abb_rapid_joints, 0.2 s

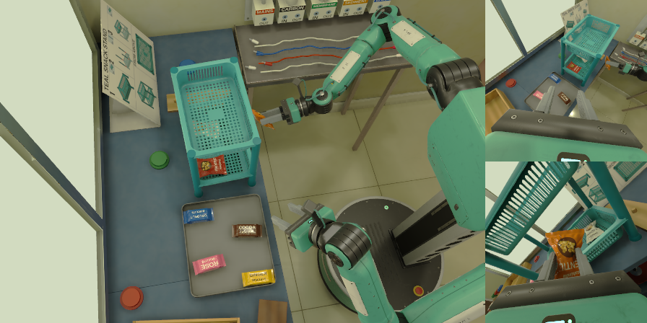R joints -8 68 -22 123 -28 -38 -53, 562 -405 179, 97 0 -24, -14 -81 -57, 38. L joints 60 16 -29 106 -118 94 -6, 632 24 444, 39 -64 -66, -89 -46 -9, 45. Torso joints 763. Base. Camera 832 318 1433, -12 -42 -90, -98 22 3
T_ROB_R: MoveAbsJ [-8.0,67.6,-21.8,122.5,-27.6,-38.2,-53.3], vmax, fine, tool0;
T_ROB_R: g_MoveTo 37.7;
T_ROB_L: MoveAbsJ [60.0,15.7,-29.0,105.6,-118.3,93.9,-6.0], vmax, fine, tool0;
T_ROB_L: g_MoveTo 44.9;
Set_torso [763.2];
Set_base [0.0,0.0,0.0];

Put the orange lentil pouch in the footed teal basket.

T_ROB_R: MoveAbsJ [1.7,62.6,-26.9,116.0,-25.4,-35.8,-59.5], vmax, fine, tool0;
T_ROB_R: g_MoveTo 37.6;
T_ROB_L: MoveAbsJ [60.0,15.7,-29.0,105.5,-118.3,93.9,-6.0], vmax, fine, tool0;
Set_base [0.2,0.0,0.0];
